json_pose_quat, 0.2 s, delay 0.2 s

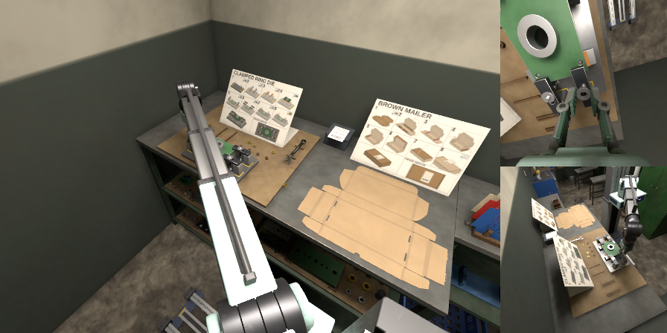R 706 -481 136, 0 0 -100, 27 96 0, 23. Base. Camera 1 102 792, 41 -59 -70, -83 -56 0
{"arm": {"position": [0.706, -0.481, 0.136], "rotation": [0.002, -0.134, -0.991, -0.001], "gripper": 0.023}, "base": [0.000, 0.000, 0.000]}

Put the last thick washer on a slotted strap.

{"arm": {"position": [0.705, -0.480, 0.132], "rotation": [0.001, -0.134, -0.991, -0.001], "gripper": 0.015}}
